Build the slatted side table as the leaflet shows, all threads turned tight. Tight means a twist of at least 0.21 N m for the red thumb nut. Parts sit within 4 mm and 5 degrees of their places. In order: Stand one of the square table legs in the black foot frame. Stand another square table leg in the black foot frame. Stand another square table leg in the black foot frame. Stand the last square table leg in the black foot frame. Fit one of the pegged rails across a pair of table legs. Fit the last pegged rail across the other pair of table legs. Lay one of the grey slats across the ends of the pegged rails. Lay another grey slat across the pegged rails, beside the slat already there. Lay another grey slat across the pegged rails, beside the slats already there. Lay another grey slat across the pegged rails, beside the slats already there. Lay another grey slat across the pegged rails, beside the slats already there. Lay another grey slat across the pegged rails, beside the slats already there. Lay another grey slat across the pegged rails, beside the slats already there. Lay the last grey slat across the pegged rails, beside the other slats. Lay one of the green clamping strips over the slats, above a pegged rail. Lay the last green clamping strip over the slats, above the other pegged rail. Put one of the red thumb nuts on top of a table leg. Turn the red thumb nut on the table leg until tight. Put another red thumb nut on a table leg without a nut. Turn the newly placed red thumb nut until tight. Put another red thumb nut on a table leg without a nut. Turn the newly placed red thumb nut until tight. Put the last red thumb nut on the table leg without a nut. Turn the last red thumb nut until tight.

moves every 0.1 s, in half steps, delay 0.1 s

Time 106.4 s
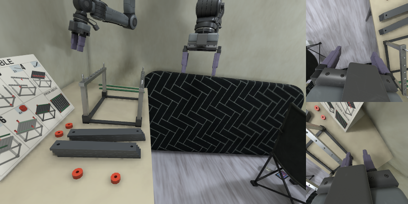C524 R402524445483598487412490546037e455474531 L541524374500597478411510544094e578474472

B525521431
B527523426
B528523424
B528523423
B528523424
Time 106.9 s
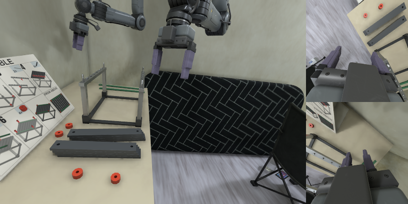C524 R396524459480598492427491568037e470474527 L511524353494597478426510567094e573474437

B527523427
B524522432
B522519438
B520517445
B517515453
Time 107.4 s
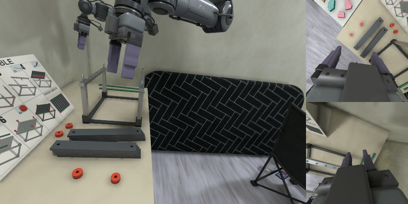C524 R394524473478598498448491585037e484474519 L477524341489597481446510584094e559474405

B513512464
B509508475
B505504485
hold
hold
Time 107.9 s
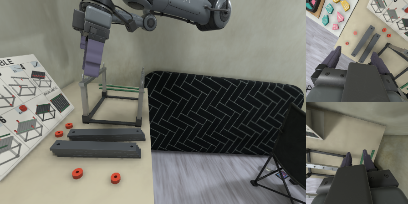C524 R394524479478598500457490590037e489474514 L462524338486597482455510589094e549474392

hold
hold
L502508505501502498500
L506520513501504496460
L511536521503506497500
